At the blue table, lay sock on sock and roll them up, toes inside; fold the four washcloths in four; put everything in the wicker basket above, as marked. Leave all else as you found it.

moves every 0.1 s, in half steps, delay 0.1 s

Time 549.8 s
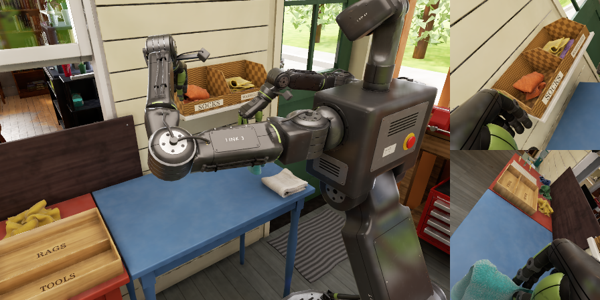C527 R522615516494600504407495465005t515535625i524553626m505555627r488548622l472549609e615582554 L467570490501596527497527404026t515474624i521433625m504432625r488432622l472430609e473570391

R517458515498514501500
R515466512498512501500
R512472511499508503500
R510480508499504503500
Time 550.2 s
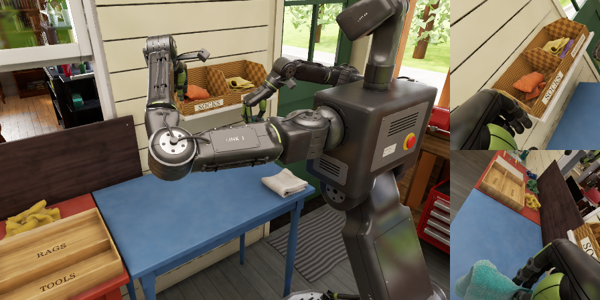C527 R525606520492600504403493475004t514535624i524552626m505556627r488548622l472549609e619578556 L467570490501596527496527404026t515474624i521433625m504432625r488432622l472430609e473570391

R508486505500504500500
hold
hold
hold
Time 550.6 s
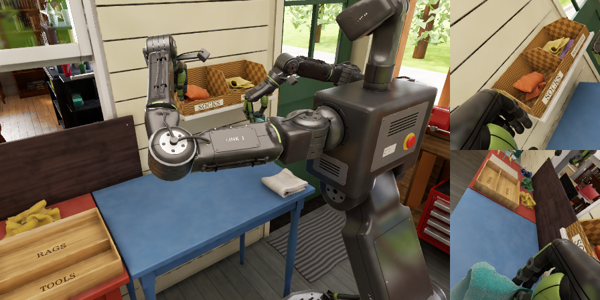C527 R526604521492600504403493478004t514535624i524552626m505556627r488548622l472549609e620577556 L467570490501596527497527404026t515474624i521433625m504432625r488432622l472430609e473570391

hold
hold
hold
hold
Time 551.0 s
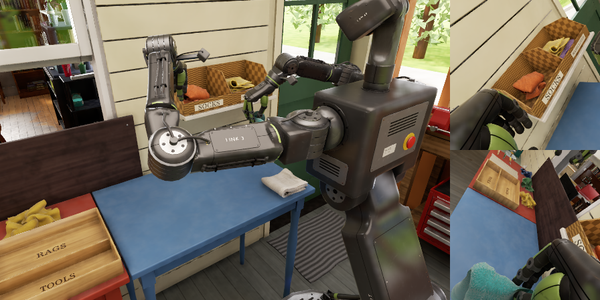C527 R526604521492600504403493478004t514535624i524552626m505556627r488548622l472549609e620577556 L467570490501596527497527404026t515474624i521433625m504432625r488432622l472430609e473570391

hold
hold
hold
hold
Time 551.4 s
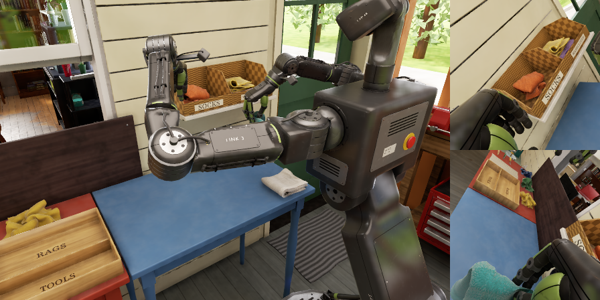C527 R526604521492600504403493478004t514535624i524552626m505556627r488548622l472549609e620577556 L467570490501596527497527404026t515474624i521433625m504432625r488432622l472430609e473570391

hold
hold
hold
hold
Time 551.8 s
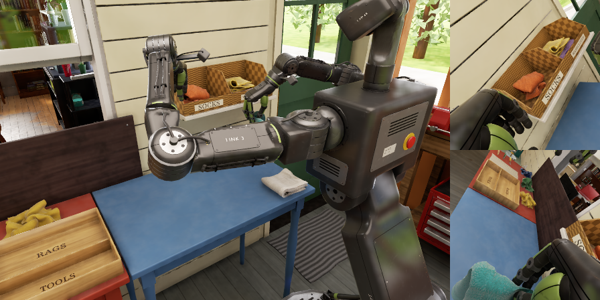C527 R526604521492600504403493478004t514535624i524552626m505556627r488548622l472549609e620577556 L467570490501596527497527404026t515474624i521433625m504432625r488432622l472430609e473570391

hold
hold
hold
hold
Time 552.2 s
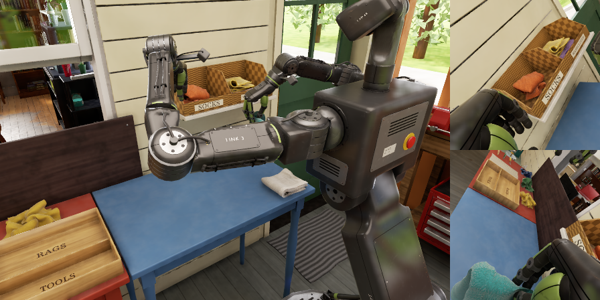C527 R526604521492600504403493478004t514535624i524552626m505556627r488548622l472549609e620577556 L467570490501596527497527404026t515474624i521433625m504432625r488432622l472430609e473570391

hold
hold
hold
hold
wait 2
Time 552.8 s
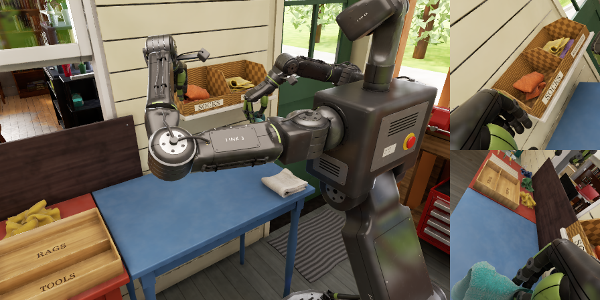C527 R526604521492600504403493478004t514535624i524552626m505556627r488548622l472549609e620577556 L467570490501596527497527404026t515474624i521433625m504432625r488432622l472430609e473570391

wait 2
R506492501498502501500
R509486504499504503500
R512476507501506502500
R515468512501510502500
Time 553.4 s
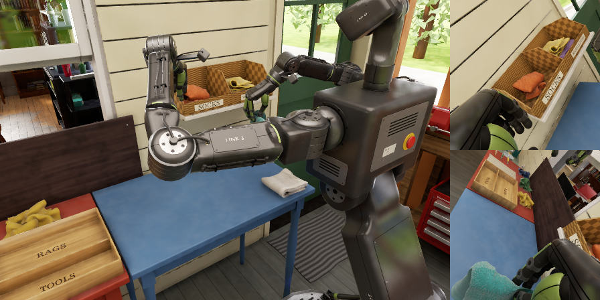C527 R527602522491600504402492480004t514535624i524552626m505556627r488548622l472549609e621576556 L467570490501596527497527404026t515474624i521433625m504432625r488432622l472430609e473570391

R517460515499514503500
R519456519499516503500
R522448524499520503500
R524442527499522503500
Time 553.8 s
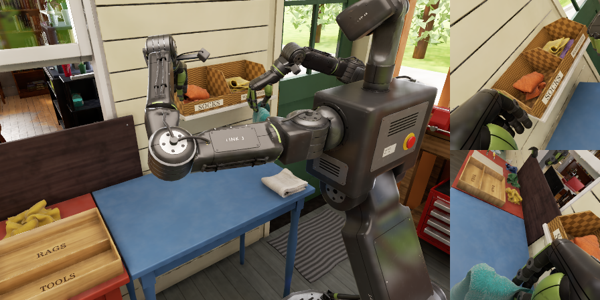C527 R530593526490599505401490491004t513535624i524552626m505556627r488548622l472549609e624572557 L467570490501596527497527404026t515474624i521433625m504432625r488432622l472430609e473570391

R524440530500524504500
R523440533499526506500
R522444534499526506500
R520448535500526504500e517464496
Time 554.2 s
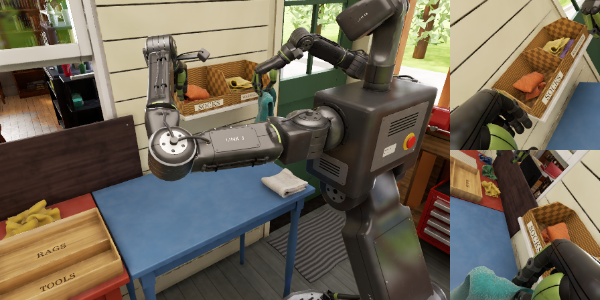C527 R534581533487599506401487509004t512535624i524552626m506556627r488548622l472549609e628566557 L467570490501596527497527404026t515474624i521433625m504432625r488432622l472430609e473570391

R519454533500526504500
R518458531499528503500
R516462533499528506500
R514464534499528506500
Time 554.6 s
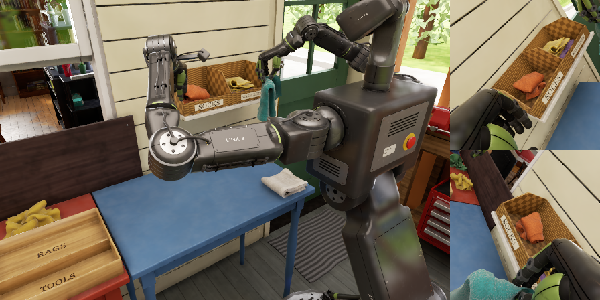C527 R538571540486599508406484530004t511535624i524551626m506556627r488548622l472549609e632559557 L467570490501596527497527404026t515474624i521433625m504432625r488432622l472430609e473570391

R512466537500530504500
R509470537500530504500
R506476536500530504500
R503480538500530504500
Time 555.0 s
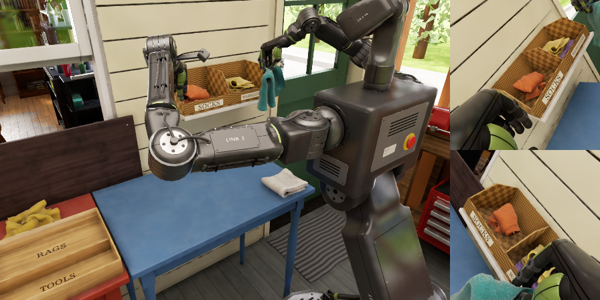C527 R539564549484598511415481550003t510535624i524550626m506557627r488548622l472549609e633555556 L467570490501596527497527404026t515474624i521433625m504432625r488432622l472430609e473570391

R496488543503530505500
R490496547503530505500
R483502551503530505500
R476502556505528504500
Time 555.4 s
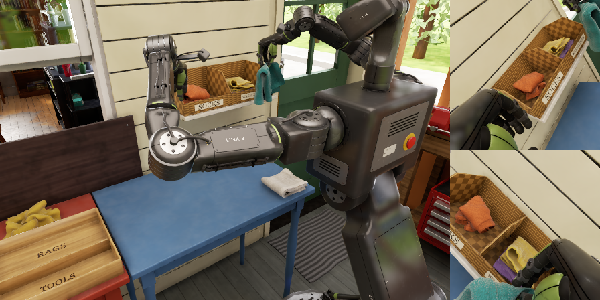C527 R537563559484597515430478568003t509536624i524550625m506557627r488549622l472549609e631552555 L467570490501596527497527404026t515474624i521433625m504432625r488432622l472430609e473570391

R473504558505524504500
R472506556506520506500t510532486e468498494
R471508552506514506500e473500496
R474506548505508504500
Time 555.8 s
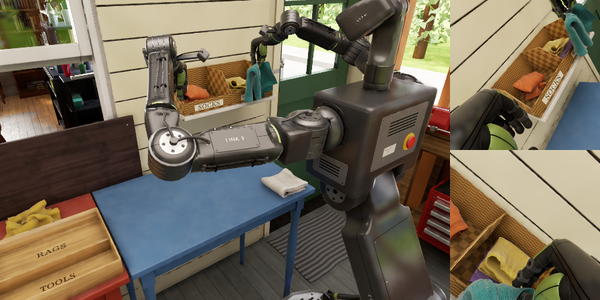C527 R530564571484596521443473578002t508536624i523549625m506557627r488549622l472549609e624552554 L467570490501596527497527404026t515474624i521433625m504432625r488432622l472430609e473570391

R477506543504506502500
R480508539504506502500
R483504530504504502500
R488504522504502502500
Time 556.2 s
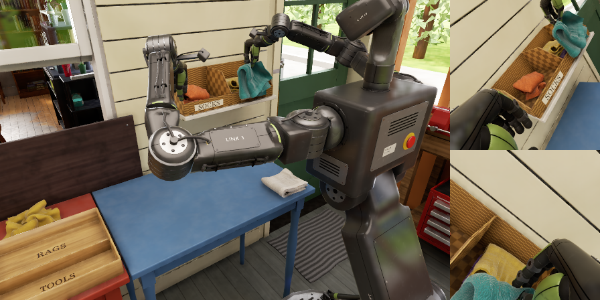C527 R525567581484596524447471580002t508536624i523549625m506557627r488549622l472549609e619553553 L467570490501596527497527404026t515474624i521433625m504432625r488432622l472430609e473570391

R492502517
R496500509501502502500
R500498504
hold
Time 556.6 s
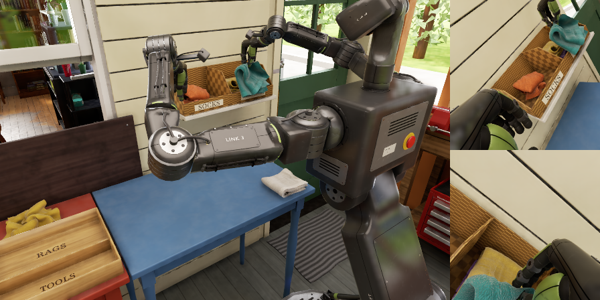C527 R522567584483595526448469580002t508536624i523549625m506557627r488549622l472549609e616554552 L467570490501596527497527404026t515474624i521433625m504432625r488432622l472430609e473570391

R504498500501500502500
hold
hold
hold
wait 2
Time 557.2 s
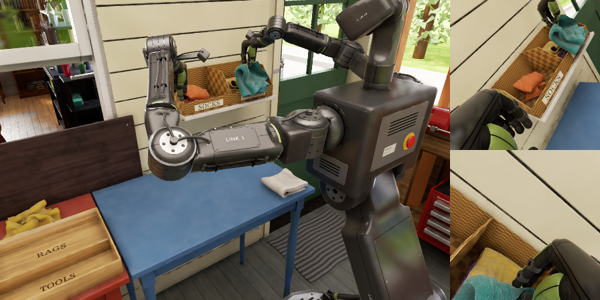C527 R522567584483595526448469580002t508536624i523549625m506557627r488549622l472549609e617554553 L467570490501596527497527404026t515474624i521433625m504432625r488432622l472430609e473570391

R499498503
R498498508
R492498514
R487498520
R483500525501500502500
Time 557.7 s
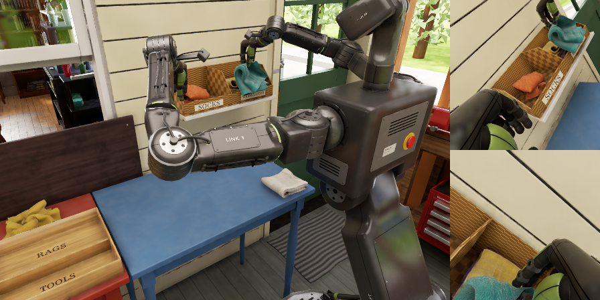C527 R520567587483595526448469580002t508536624i523549625m506557627r488549622l472549609e614555552 L467570490501596527497527404026t515474624i521433625m504432625r488432622l472430609e473570391

R482502528
R482504528
R483504530503500501500
R482506528
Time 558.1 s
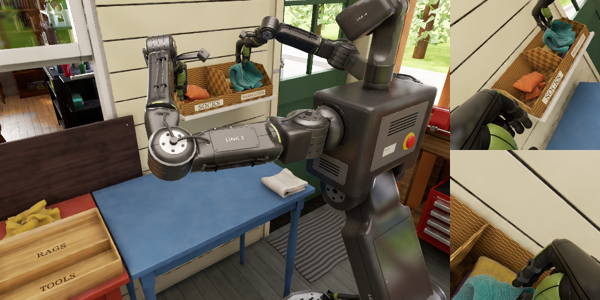C527 R516568592483595526448469580002t508536624i523549625m506557627r488549622l472549609e610555551 L467570490501596527497527404026t515474624i521433625m504432625r488432622l472430609e473570391

R482510528501500502500
R482514528e473502487
R484518527
R486518523
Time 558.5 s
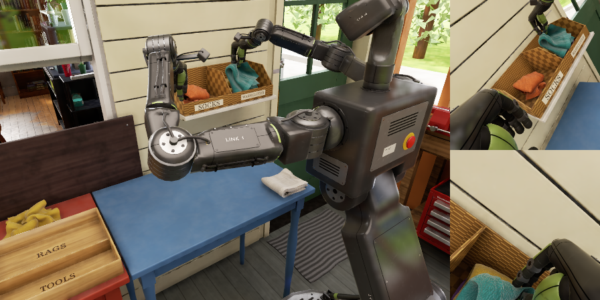C527 R511571599482595527448468579002t508536624i523549625m506557627r488549622l472549609e605556548 L467570490501596527497527404026t515474624i521433625m504432625r488432622l472430609e473570391

R489522519500500500500
R492522517
R494520513498500501500
R498514508
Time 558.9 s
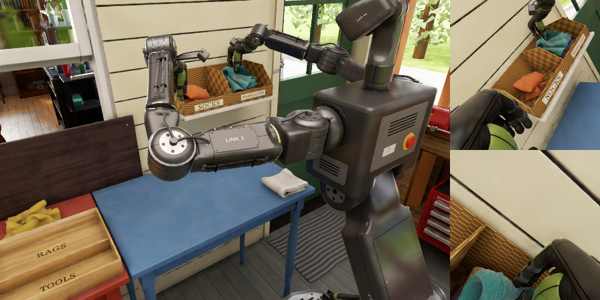C527 R508576604483595526448469580002t508536624i523549625m506557627r488549622l472549609e600558546 L467570490501596527497527404026t515474624i521433625m504432625r488432622l472430609e473570391

R499508503
R503504501
R504500500
hold
